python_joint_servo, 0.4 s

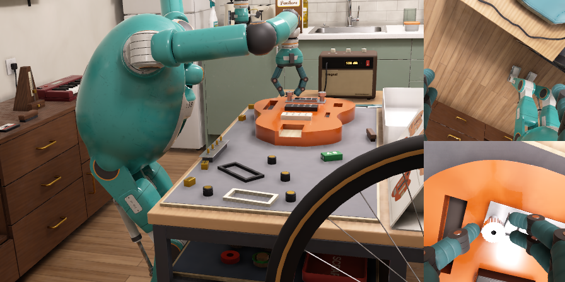R joints 113 34 -71 89 94 -94 68, 478 29 946, 1 0 -100, 98 20 1, 32, tips 0 -25 145, 12 24 146, -12 25 146. L joints 74 139 -48 122 -54 85 -57, 289 452 1055, 0 0 -100, 34 -94 0, 126, tips 0 75 145, 12 -74 147, -12 -74 147. Torso joints 421. Base. Camera 468 -1771 1324, -14 95 -29, 99 13 -4
right.servo_j([1.968, 0.588, -1.240, 1.553, 1.644, -1.639, 1.190])
right.gripper.move(0.032)
right.move_thumb(0.000, -0.025, 0.145)
right.move_index(0.012, 0.024, 0.146)
right.move_middle(-0.012, 0.025, 0.146)
left.servo_j([1.298, 2.419, -0.840, 2.136, -0.941, 1.476, -0.997])
left.gripper.move(0.126)
left.move_thumb(0.000, 0.075, 0.145)
left.move_index(0.012, -0.074, 0.147)
left.move_middle(-0.012, -0.074, 0.147)
torso.move(0.421)
base.move(0.000, 0.000, 0.000)

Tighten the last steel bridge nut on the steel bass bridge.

right.servo_j([1.961, 0.585, -1.218, 1.554, 1.634, -1.658, 0.225])
right.gripper.move(0.033)
left.servo_j([1.302, 2.423, -0.837, 2.134, -0.937, 1.480, -1.000])
torso.move(0.419)
